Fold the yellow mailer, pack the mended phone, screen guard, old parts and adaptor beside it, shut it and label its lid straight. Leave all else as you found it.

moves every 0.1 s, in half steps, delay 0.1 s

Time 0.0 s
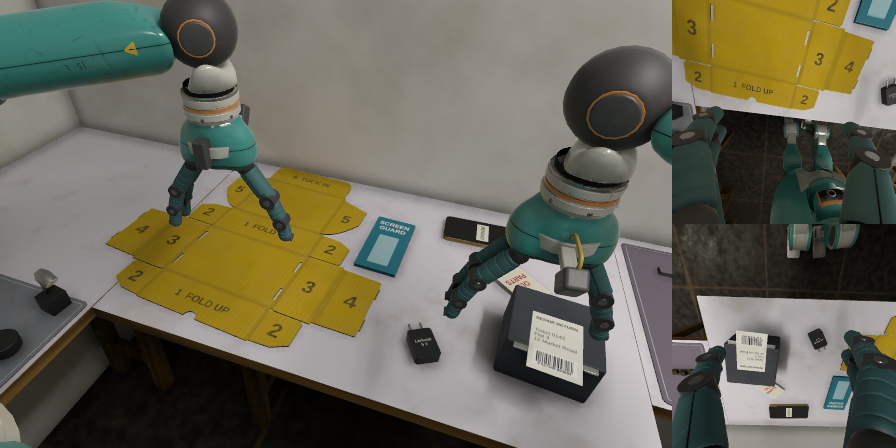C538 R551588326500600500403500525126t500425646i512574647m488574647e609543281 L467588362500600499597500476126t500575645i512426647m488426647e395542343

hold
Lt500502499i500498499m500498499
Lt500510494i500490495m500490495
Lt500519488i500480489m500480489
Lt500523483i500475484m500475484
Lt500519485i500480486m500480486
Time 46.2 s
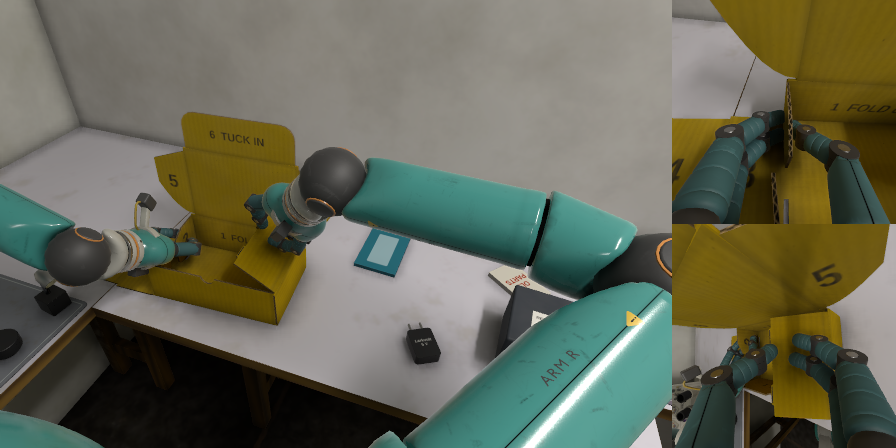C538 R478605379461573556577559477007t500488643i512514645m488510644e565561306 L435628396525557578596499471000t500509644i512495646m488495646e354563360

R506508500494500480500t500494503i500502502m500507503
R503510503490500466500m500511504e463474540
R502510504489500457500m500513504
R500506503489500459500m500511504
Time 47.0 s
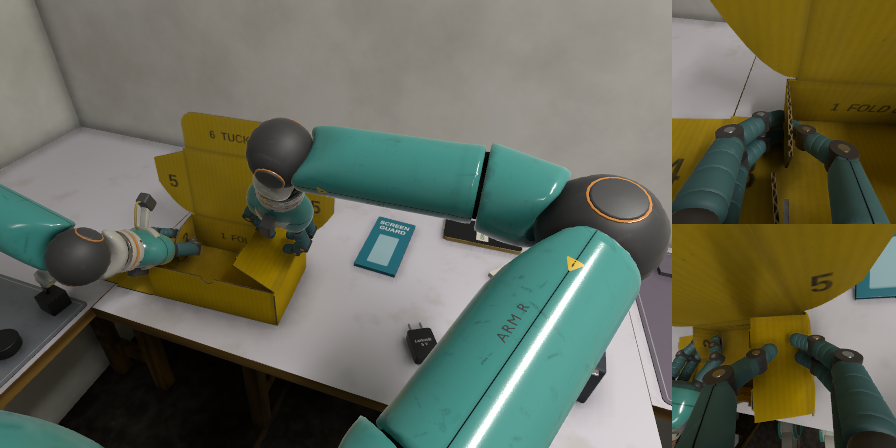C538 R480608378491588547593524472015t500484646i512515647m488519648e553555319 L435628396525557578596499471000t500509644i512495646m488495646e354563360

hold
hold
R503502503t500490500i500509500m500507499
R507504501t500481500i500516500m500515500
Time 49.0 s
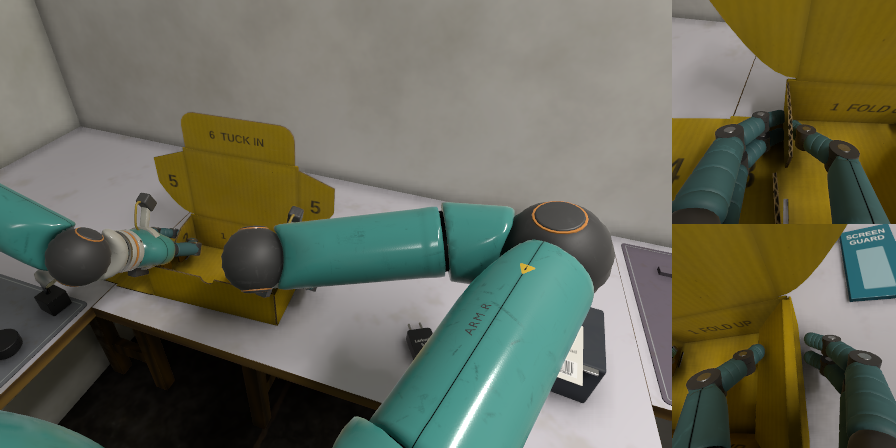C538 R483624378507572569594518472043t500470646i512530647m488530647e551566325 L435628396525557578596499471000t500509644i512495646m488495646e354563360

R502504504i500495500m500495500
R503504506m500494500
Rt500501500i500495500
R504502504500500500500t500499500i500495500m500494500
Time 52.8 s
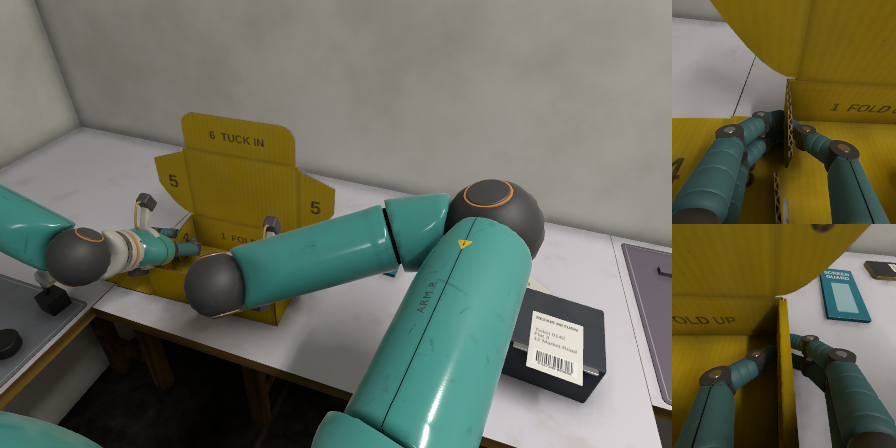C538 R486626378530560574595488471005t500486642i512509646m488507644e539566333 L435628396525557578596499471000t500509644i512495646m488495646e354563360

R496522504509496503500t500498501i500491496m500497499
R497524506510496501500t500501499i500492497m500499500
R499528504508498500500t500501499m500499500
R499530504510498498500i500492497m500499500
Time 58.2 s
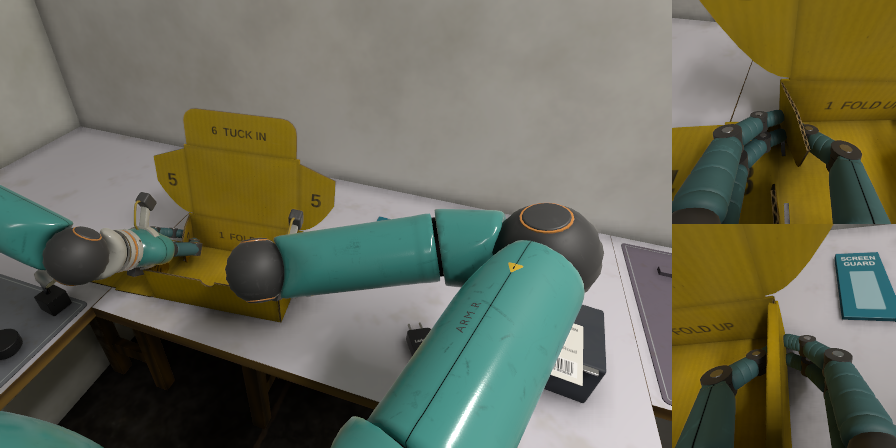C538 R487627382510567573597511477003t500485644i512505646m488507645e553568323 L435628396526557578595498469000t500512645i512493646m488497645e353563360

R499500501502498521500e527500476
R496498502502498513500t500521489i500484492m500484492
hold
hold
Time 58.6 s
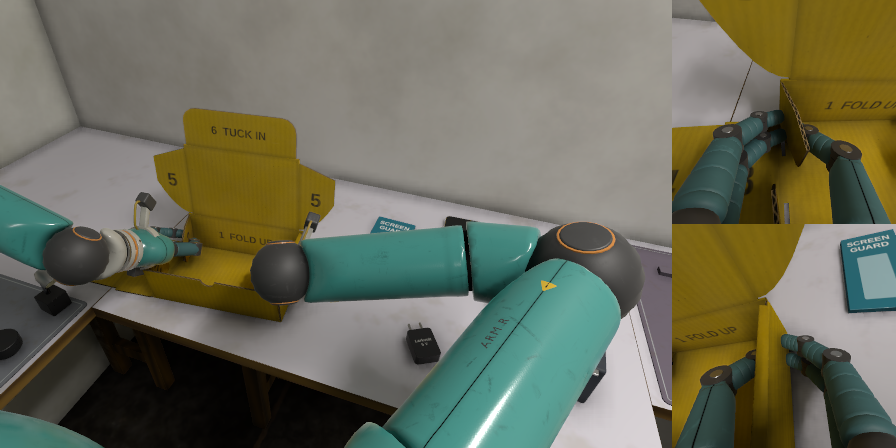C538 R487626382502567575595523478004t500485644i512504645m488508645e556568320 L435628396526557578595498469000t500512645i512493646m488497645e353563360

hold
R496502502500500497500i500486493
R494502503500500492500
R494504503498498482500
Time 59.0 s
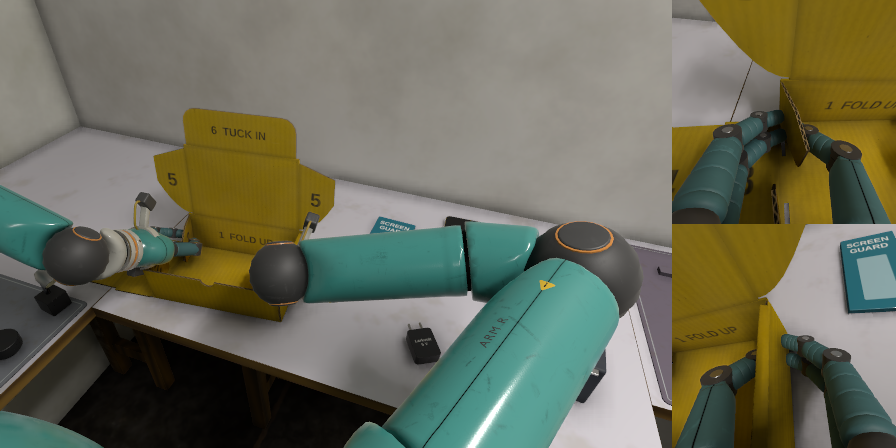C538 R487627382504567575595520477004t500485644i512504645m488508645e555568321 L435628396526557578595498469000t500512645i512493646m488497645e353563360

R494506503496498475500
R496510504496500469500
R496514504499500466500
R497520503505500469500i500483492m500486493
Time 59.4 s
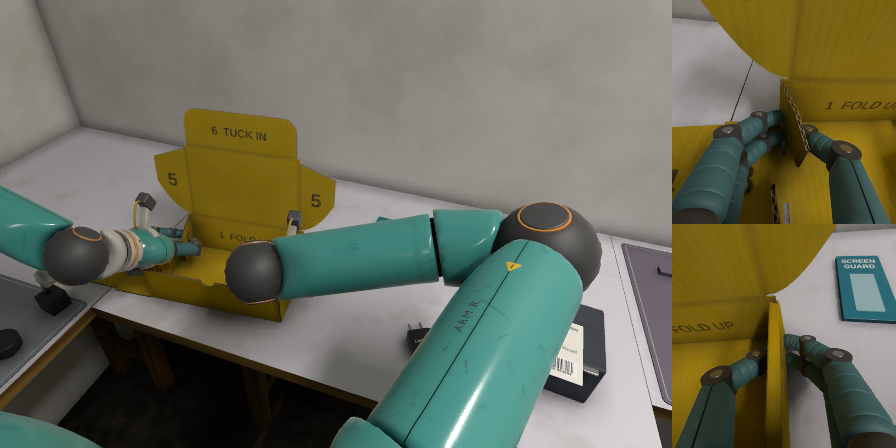C538 R487627382516566574597501478003t500486643i512506646m488506644e549567326 L435628396526557578595498470000t500512645i512493646m488497645e353563360

R499526504508500474500
R502530504506498481500t500519491i500479490e470512521
R502532504508500486500
R502534504
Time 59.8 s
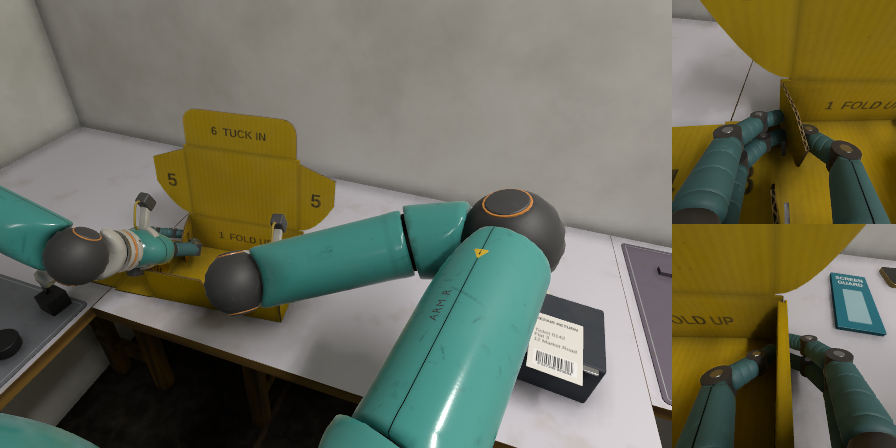C538 R487627382525560576597487479003t500486643i512507647m488506644e542566331 L435628396526557578595498469000t500512645i512493646m488497645e353563360

hold
hold
R503534506514502491500t500515493i500482492m500490496
R503534506515500490500t500512495i500484493m500493497
R503534506515502490500t500509496i500486494m500494498
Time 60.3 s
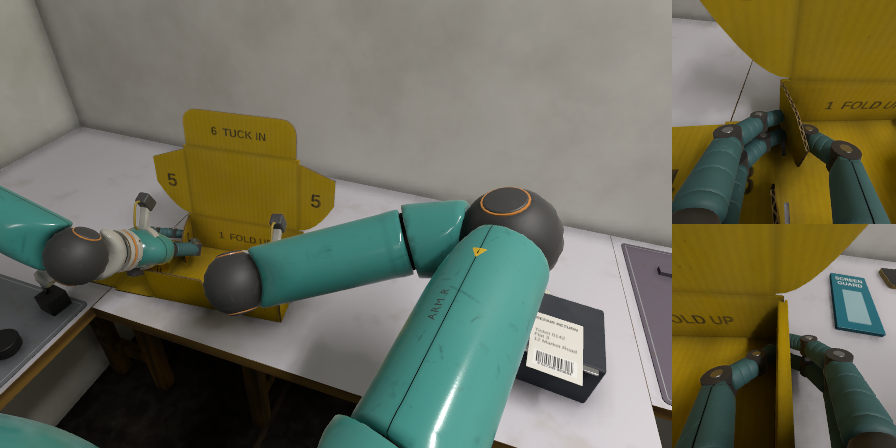C538 R487627382524560576597487479003t500486643i512507647m488506644e543566331 L435628396526557578595498469000t500512645i512493646m488497645e353563360

R503534506515502490500t500508497i500487495m500496498
Rt500507497i500488495
Rt500506498i500489496m500497499
hold
Rt500505498i500490496m500498499
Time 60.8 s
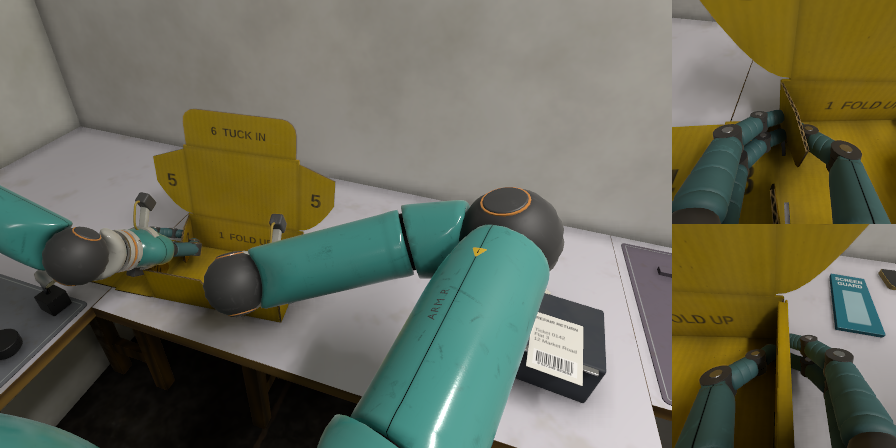C538 R487627382524560576597487479005t500485643i512508647m488506644e543566331 L435628396526557578595498469000t500512645i512493646m488497645e353563360

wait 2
Rt500505499m500498500 L492538506516494501500t500490496i500507498m500506498
L490538507t500482491i500513494m500513494
Rt500504499 L490538507513494501500t500476487i500518491m500517491
L489538506513492501500i500518491m500517491
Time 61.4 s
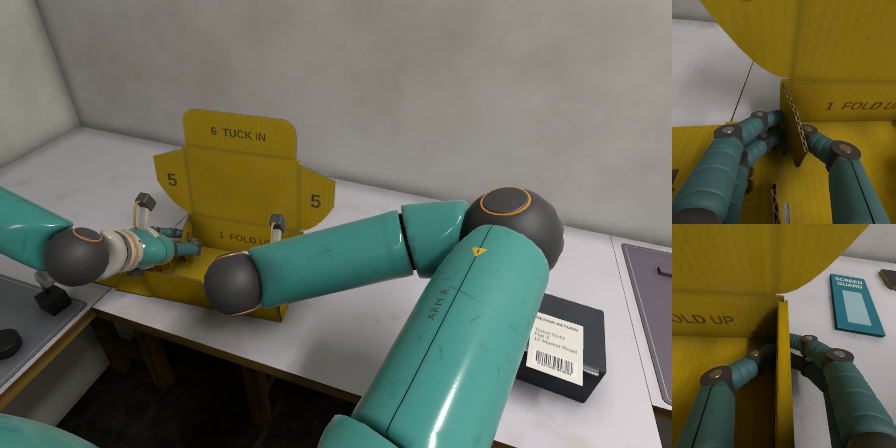C538 R487627382524560576597487479005t500485644i512508647m488507644e543566331 L435628396526557578595498470000t500511645i512494646m488497645e353563360

Ri500490496 L489538506516492501500
L490538507516492501500
L492540506511494502500
L490542505509494503500
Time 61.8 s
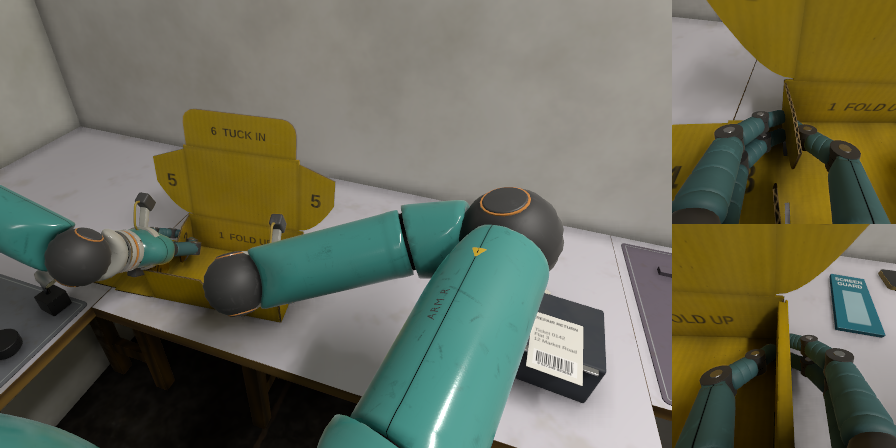C538 R487627382524560576597487479005t500485644i512508647m488507645e543566331 L434628396523558578596499472000t500510644i512495645m488497645e354564360

L489542503507494501500
L492544503507496501500e516522509
Le515524511
L492544503507498504500
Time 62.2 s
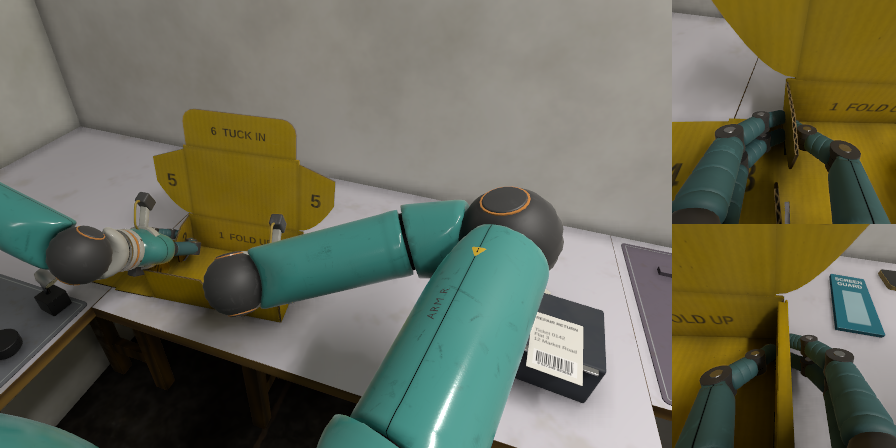C538 R487627382525560576597487479005t500485644i512508647m488507645e542566331 L434628396522558578596498474000t500510644i512495645m488497645e354563360

hold
hold
hold
R503532506512502492500t500507497i500489495m500496498 L492542503
R503528506510502495500t500515493i500483492m500490495
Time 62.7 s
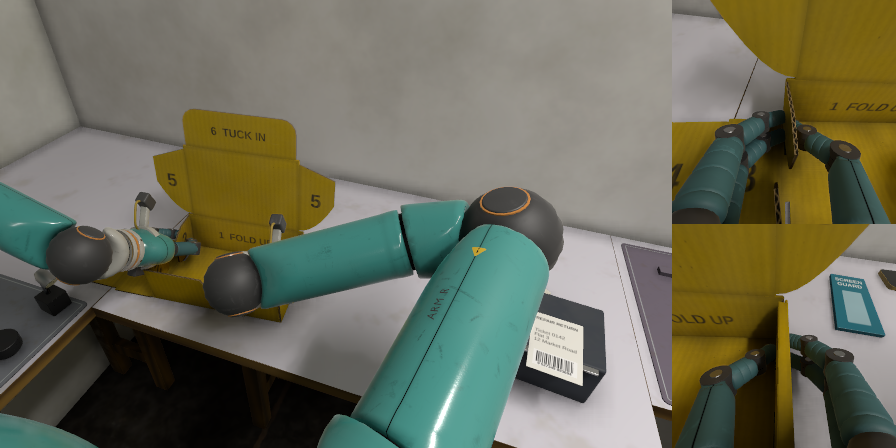C538 R487627382524560576597487479005t500485644i512508647m488507645e543566331 L434628396522558578596499473000t500510644i512495645m488497645e354563360

R504520504504502498500t500520490i500479489m500486493 L492540503t500477487m500518491
R503512503499504501500 L492536503509496503500
R504506501495504509500t500520490i500478490 L492534503510496501500
R504500501492502517500m500486493
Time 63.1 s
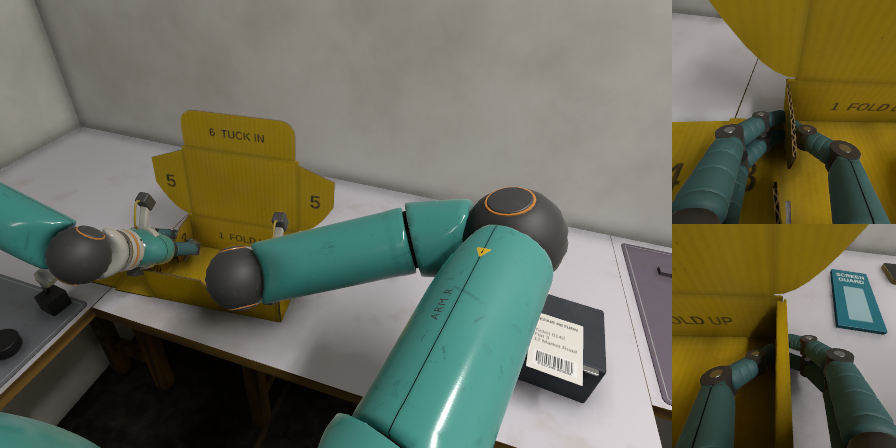C538 R487627382523564573597490478003t500485643i512507646m488506644e544566330 L434628396522558578597499474000t500510644i512495645m488496646e354563360

R506500500497500527500i500479490 L493532502
R508500500501498537500 L493532502511498502500
R508500500503498544500t500522489i500482491
R508500500502498545500
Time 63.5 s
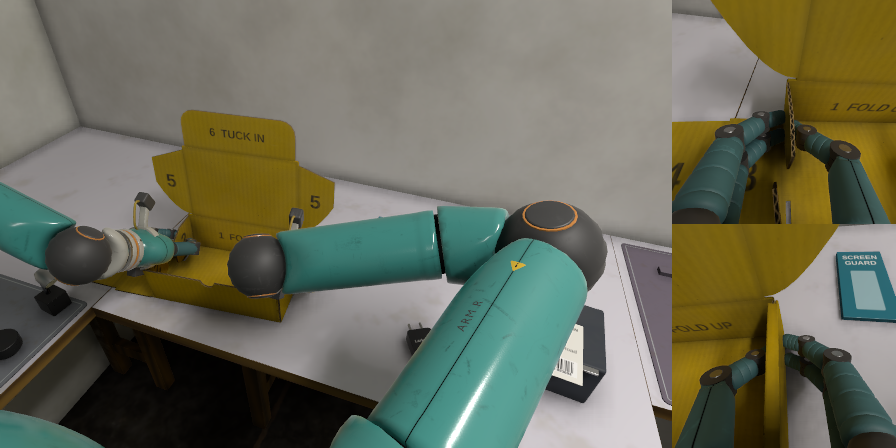C538 R487627382507569572597512478003t500484644i512503645m488506644e555568321 L434628396522558578596499473000t500510644i512495645m488496646e354563360

R507502501502498545500i500485493e554512441
R509500503504498545500
R507498501503500541500i500488495m500484492
R506498503503500532500
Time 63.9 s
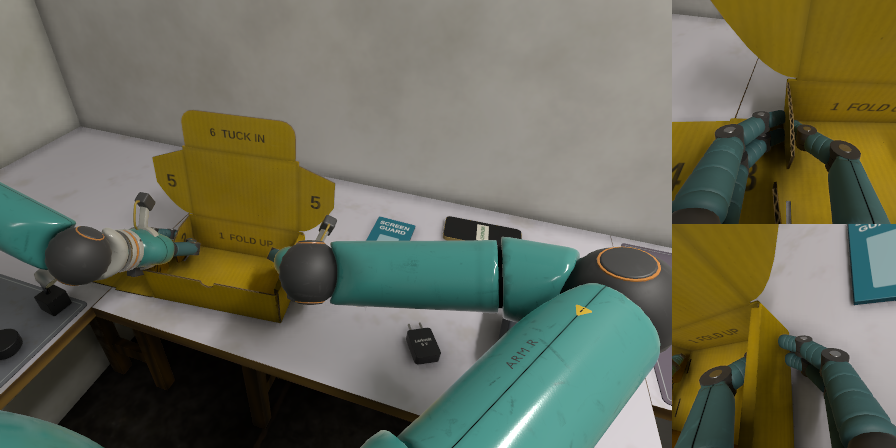C538 R488627381484566573588542481006t500482645i512501645m488508645e565571309 L434628396522558578596499473000t500510644i512495645m488496646e354563360

R504498504501500520500i500490496m500481491
R504496504500500511500
hold
hold
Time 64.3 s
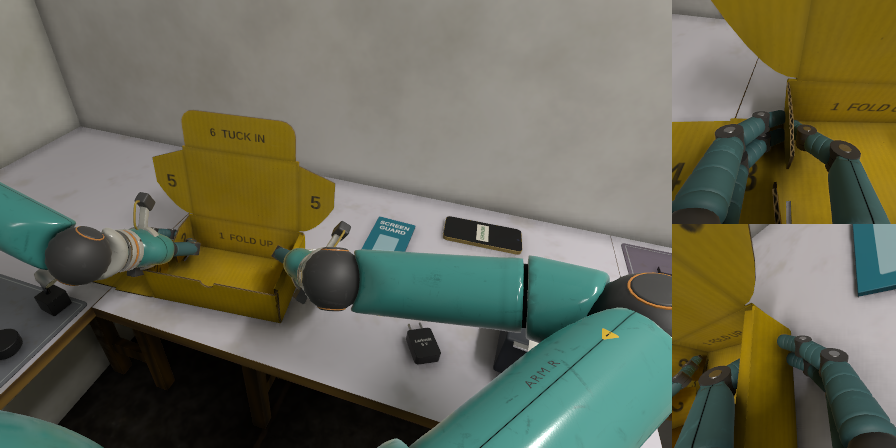C538 R488627381479565573585549481007t500481646i512501645m488510645e566572307 L434628396522558578596499473000t500510644i512495645m488496646e354563360

Rt500527486i500491496
R504496504500500506500
R503496503500500500500
R502496504498502490500
R502498504498502479500i500492497e478484529
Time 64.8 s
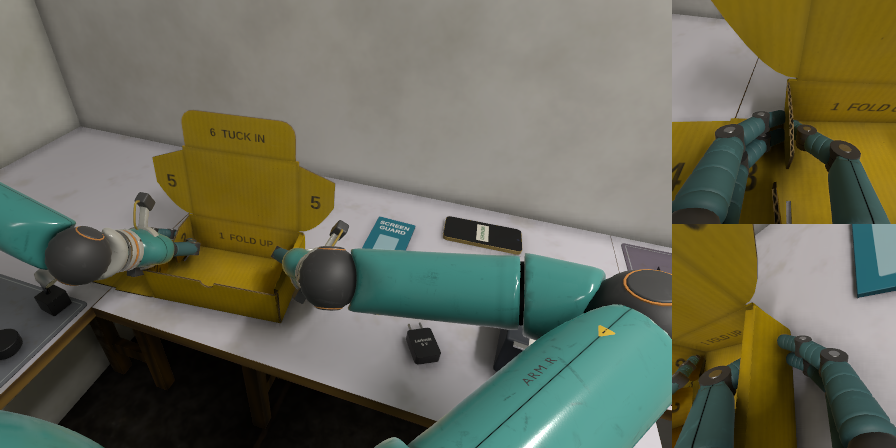C538 R488627381482566573587545481007t500481646i512501645m488509645e564571310 L434628396522558578596499473000t500510644i512495645m488496646e354563360

R500498506497502468500
R500498506496502461500t500527486
R502502504496502458500
R500506506498502458500i500489495m500484492e445486550
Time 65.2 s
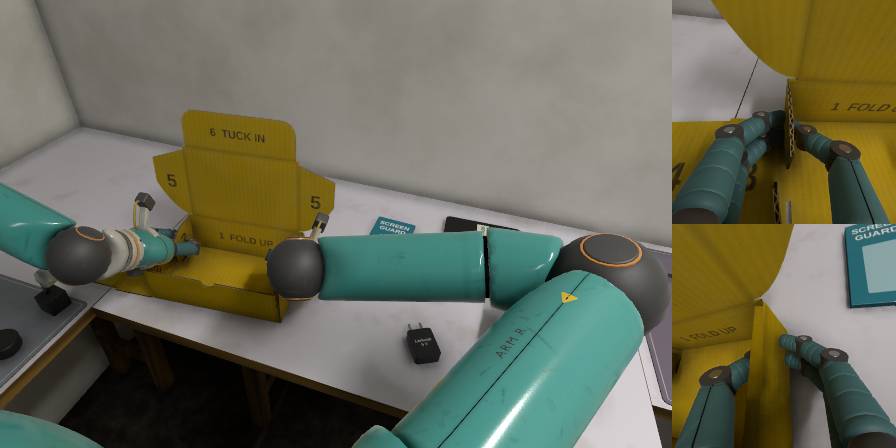C538 R488627381501570571596520479004t500483644i512503646m488506645e555567320 L434628396522558578596499473000t500510644i512495645m488496646e354562360

R500510506500502456500
R500516506503502456500t500524487i500486493
R503522506507500460500
R504526507512498470500t500522489i500483492
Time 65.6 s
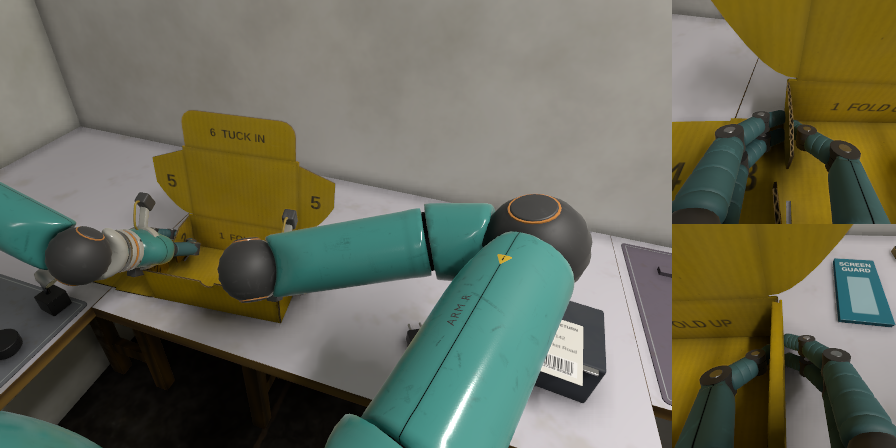C538 R487627382523564573597491478003t500486643i512506647m488505644e543566331 L434628396522558578596499473000t500510644i512495645m488496646e354562360

R507528507509498481500t500520490i500478488m500487493
R507528507507500490500
hold
hold
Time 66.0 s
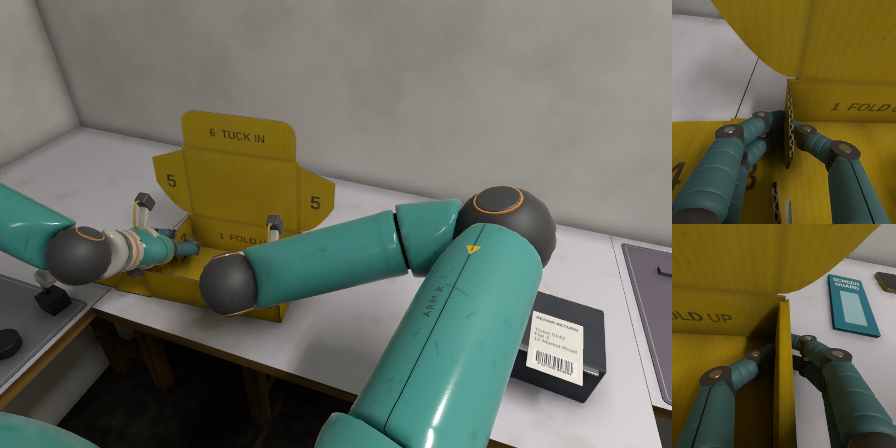C538 R487627382527560575596483479003t500485643i512507647m488504643e541567332 L434628395522558578596499473000t500510644i512495645m488496646e354562360

R507522507 L494532503510496501500t500482491i500513494m500515493
R507518507 Lt500494497i500504498m500505498
L494532503511494502500t500501500i500499500m500499500
L494530503511492502500t500502500i500498500m500498500
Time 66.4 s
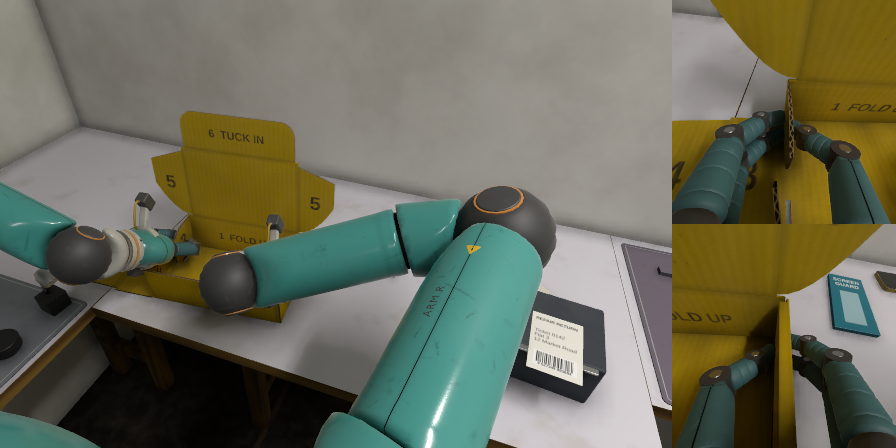C538 R487627382527560575596483479003t500485643i512507647m488504643e541567332 L434629395522559578596499474000t500510644i512495645m488496646e354562360

L494524503t500503500i500497500m500497500
Rt500520490i500479489m500488494 L494516503510496501500t500504500i500496500m500496500
L496504499506496500500t500514501i500485501m500483500
L494488495496498502500t500517501i500480501m500479500
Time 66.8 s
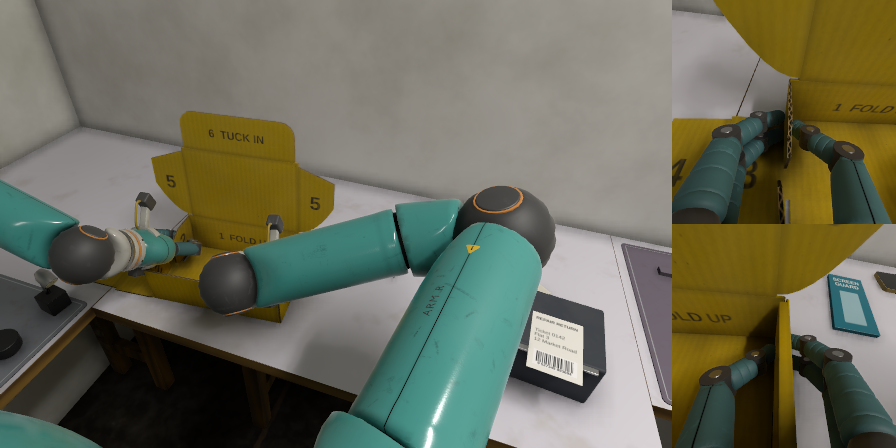C538 R487627382527560575596482479003t500485643i512507647m488504643e541567332 L434629395520560578597499476006t500514644i512492645m488492646e355562360

L492468488480498504500t500512501
L494450480463500504500t500506500
L495444476455500504500
L492446476451502503500
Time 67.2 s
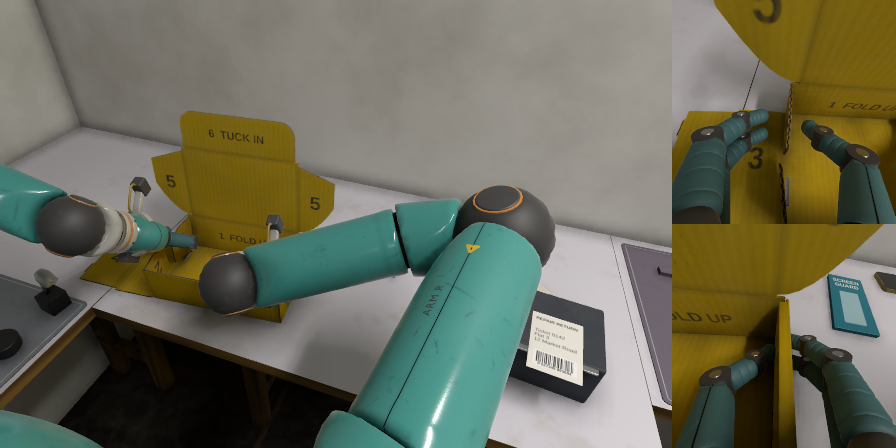C538 R487627382527560575596482479003t500485643i512507647m488504643e541567332 L432621391518575564597496477038t500528646i512473646m488473646e350552355

R509518505510502498500 L477454487450504498500
R512518505510502501500 L456466500453506489500
R512518505510500501500 L433480517455510480500
R513518504510500501500 L415492530457510476500
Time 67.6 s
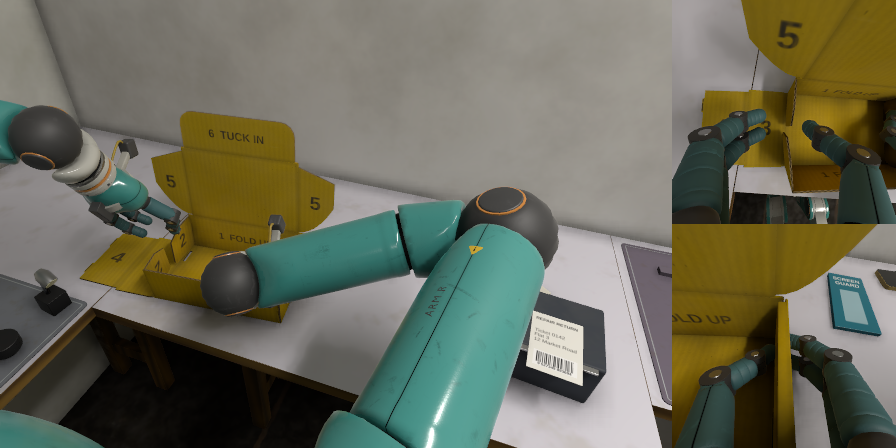C538 R487627382526561575597486478003t500485643i512506647m488504643e543567331 L425612388523591533596484477040t500529645i512473646m488472646e338551347

R514518505510500504500 L406498536459510473500e438524456
R514518505510500504500e510508495 L409502536461512472500
R514518505510500501500e504510498 L421518533468510473500e481516488
R512518505 L433538528476508475500e480532492
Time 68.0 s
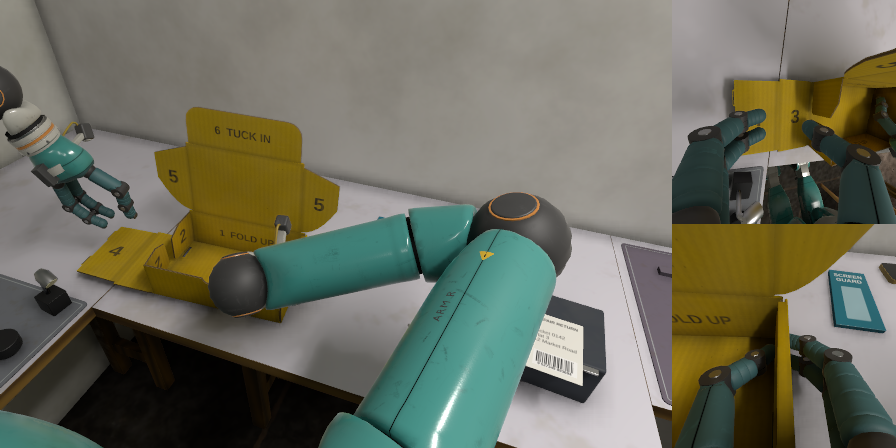C538 R488627381523561576597491478003t500485643i512506647m488504643e545567329 L405611395543590503588458479040t500529645i512472646m488472646e327556340

L453538522487506482500
L468538514491504489500
L489520509
L500508503499500499500
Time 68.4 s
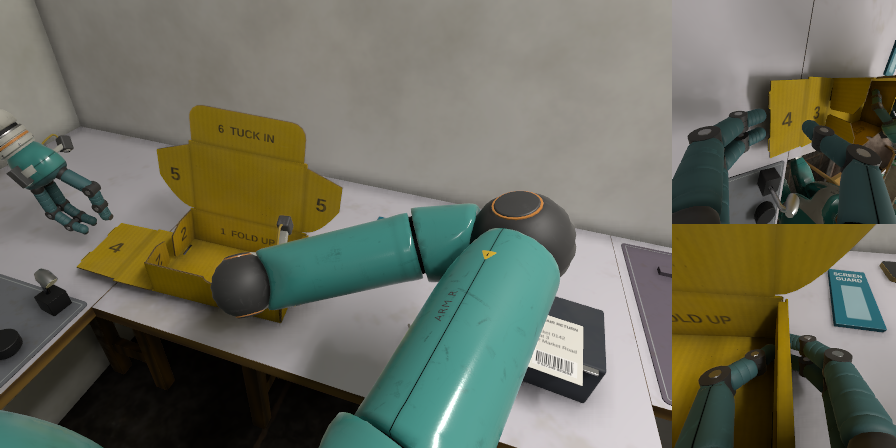C538 R488627381522561576597492478003t500485643i512506647m488504643e545567329 L396619399554584493582446481040t500529645i512472646m488472646e325561340

hold
hold
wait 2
L502502504
hold
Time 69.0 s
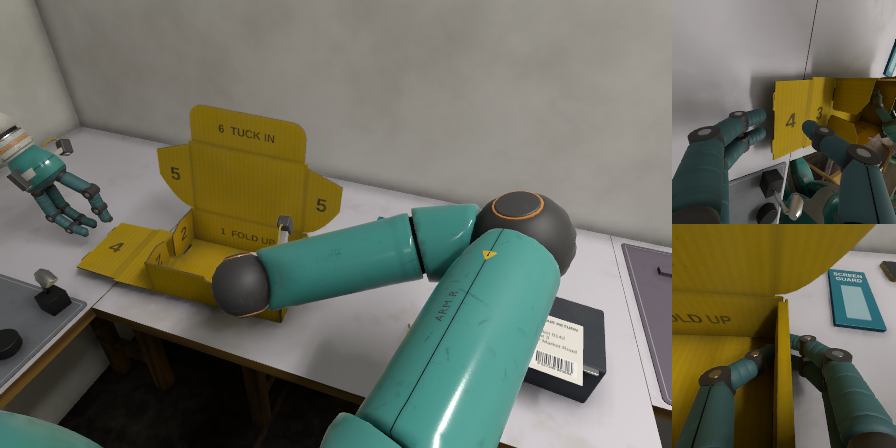C538 R488627381522561576597492478003t500485643i512506647m488504643e545567329 L396619399554584493582446481040t500529645i512472646m488472646e325561340

L503504503
hold
L503502503
hold
L503504503
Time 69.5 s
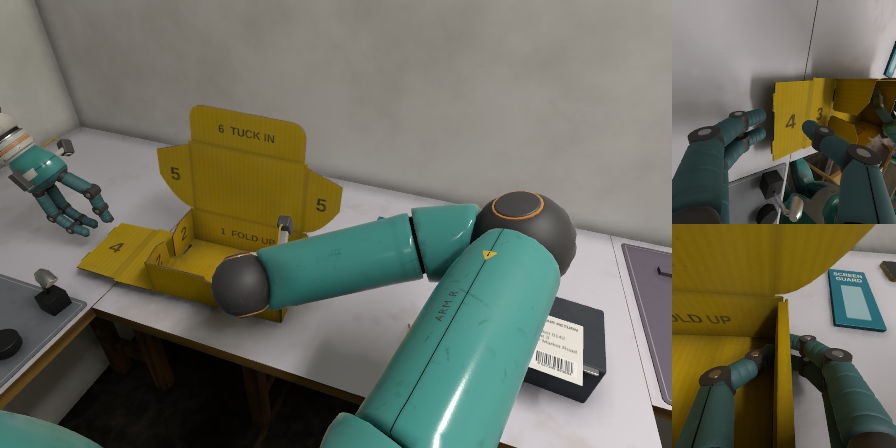C538 R488627381522561576597492478003t500485643i512506647m488504643e545567329 L396619399554584493582446481040t500529645i512472646m488472646e326561340

L503510503
L506522503497502500500
L510536504496502502500
L518538501496502502500
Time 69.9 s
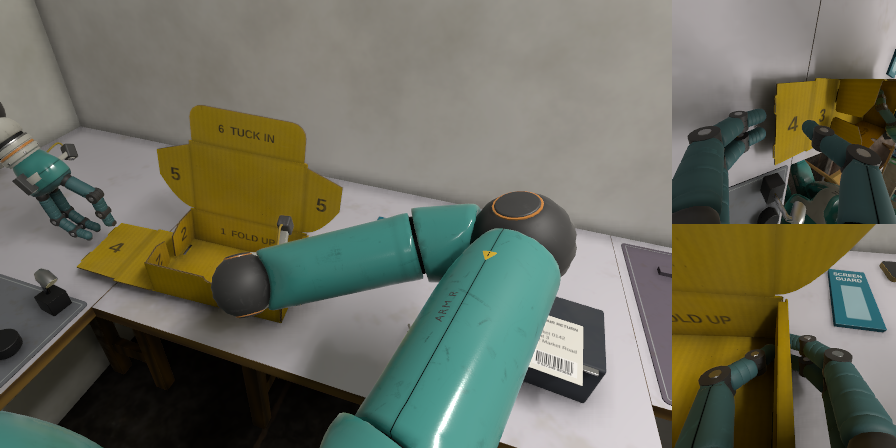C538 R488627381522561576597492478003t500485643i512506647m488504643e545567329 L397624399554584491582446481040t500529645i512472646m488472646e327563342

L528530496497502503500
L537518496500502506500
R509518505508500494500 L541508494500500506500
R509518505508500491500 L538498494500500506500
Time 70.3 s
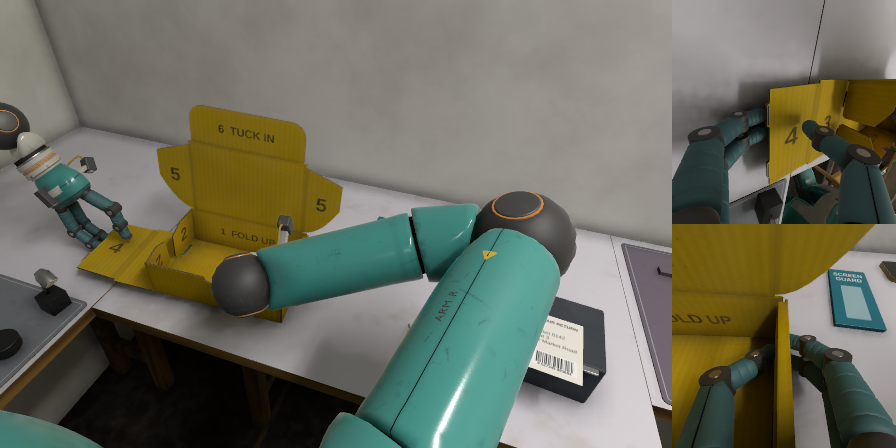C538 R488627381523561576597492478003t500485643i512506647m488504643e545567329 L404628398551585490583448481040t500529645i512472646m488472646e330564345

R506518505507500487500 L528492496502500507500
R503518506507498484500 L523484496504500507500e510482504
R503518506507498484500 L523474496506498505500e507474498
R503518506507500487500 L527464495509496505500e504476496
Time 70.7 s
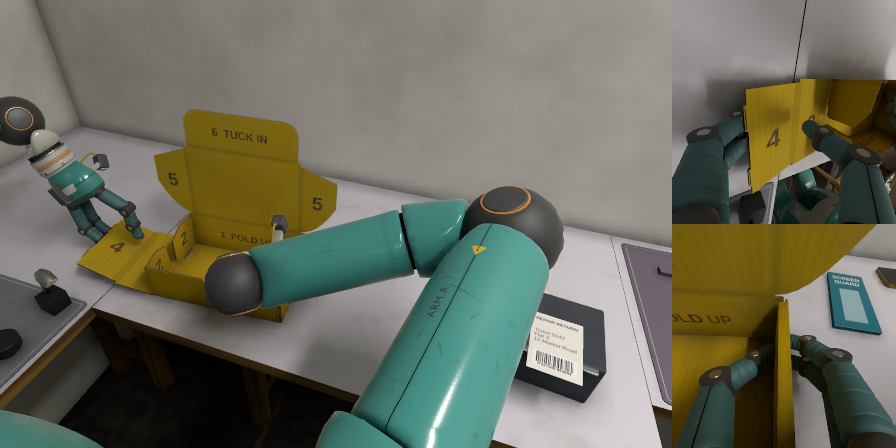C538 R487627382527560575596485478003t500485643i512506647m488504643e542566331 L409624396547588493586453480041t500529645i512471646m488472646e332560347

R503518506 L531458493514492505500
R503518506508498491500 L535454492521490503500
L538454492524490503500i500502500
L541460491523488502500
